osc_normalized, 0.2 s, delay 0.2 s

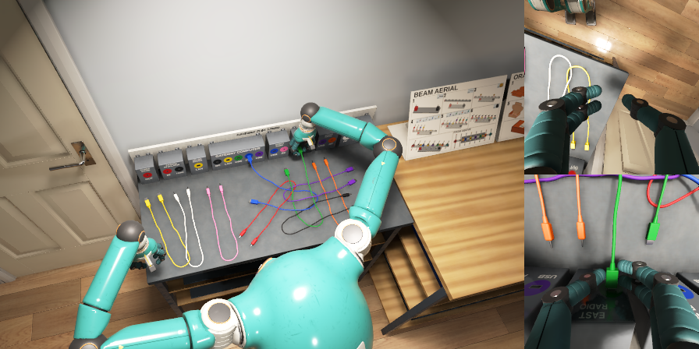R 533 -378 70, 3 4 -100, 20 98 4, 15, tips 0 -17 145, 12 16 147, -12 15 147. L 382 328 147, 1 -1 -100, 0 100 -1, 27, tips 0 23 146, 12 -21 147, -12 -21 147. Base. Camera -161 270 1384, 44 -29 -85, -53 -85 2

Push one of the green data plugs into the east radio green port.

[0.000, 0.000, 0.000, 0.000, 0.000, 0.000, 1.00, 0.000, 0.066, -0.036, 0.000, -0.052, -0.027, 0.000, -0.050, -0.026, 0.000, 0.000, 0.000, 0.000, 0.000, 0.000, 0.58, 0.000, 0.000, 0.000, 0.000, 0.000, 0.000, 0.000, 0.000, 0.000, 0.000, 0.000, 0.000]
